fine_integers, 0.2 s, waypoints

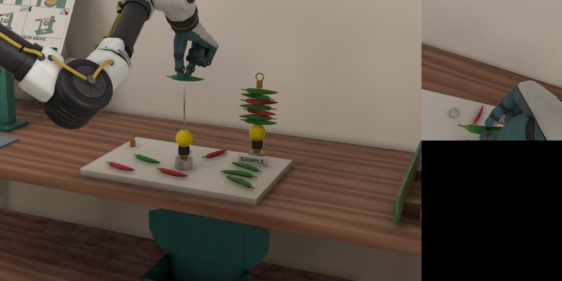R 539 -438 1055, 6 22 -97, 96 -27 0, 0, tips 16 36 124, 16 57 125, 6 45 63, -10 43 56, -22 42 51. Base. Camera -836 -1057 1380, 88 36 -30, 38 -92 2
53861,-43784,105548,-23866,-18032,-2740,0,1552,3624,12406,1592,5714,12530,623,4513,6262,-1047,4309,5588,-2209,4175,5102,0,0,0

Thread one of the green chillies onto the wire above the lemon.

53816,-43868,105352,-23906,-17969,-2744,4,1636,4610,12058,1798,4715,12118,614,4519,6312,-1021,4253,5598,-2154,4132,5108,-4,2,0
